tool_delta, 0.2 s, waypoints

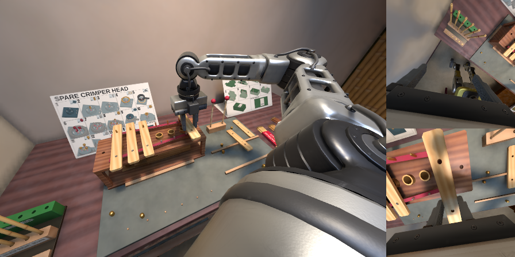R -14 303 376, 0 100 0, 92 0 40, 33. L -440 66 -63, 0 100 0, 70 0 72, 110. Base. Head -46 40. Camera 520, 0 64 76, 100 0 0

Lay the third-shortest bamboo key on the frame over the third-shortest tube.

R517448494500500500469 L500500500500500500500 B500500500 E500500
